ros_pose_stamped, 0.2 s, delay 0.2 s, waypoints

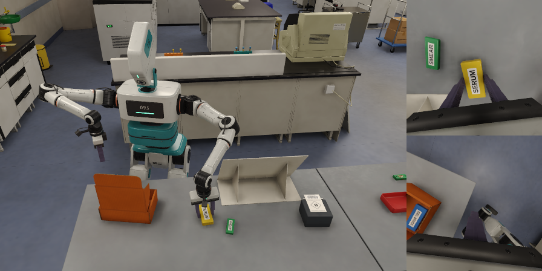R 310 -210 142, 0 0 -100, -86 -50 0, 0. L 492 381 20, -16 3 -99, 33 -94 -8, 58. Base. Camera 1526 520 1164, -83 -12 -55, -15 99 1
right_pose: {position: {x: 0.3098, y: -0.2101, z: 0.1420}, orientation: {x: -0.867, y: 0.499, z: 0.000, w: 0.000}}
right_gripper: {position: 0.0000}
left_pose: {position: {x: 0.4921, y: 0.3811, z: 0.0196}, orientation: {x: -0.982, y: -0.169, z: 0.076, w: 0.028}}
left_gripper: {position: 0.0581}
base: {forward: 0.0000, left: 0.0000, turn_left: 0.000}

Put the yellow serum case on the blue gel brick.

right_pose: {position: {x: 0.3094, y: -0.2103, z: 0.1427}, orientation: {x: -0.865, y: 0.502, z: 0.001, w: -0.003}}
left_pose: {position: {x: 0.4921, y: 0.3811, z: 0.0396}, orientation: {x: -0.982, y: -0.169, z: 0.075, w: 0.028}}
left_gripper: {position: 0.0449}
base: {forward: -0.0001, left: 0.0000, turn_left: 0.000}
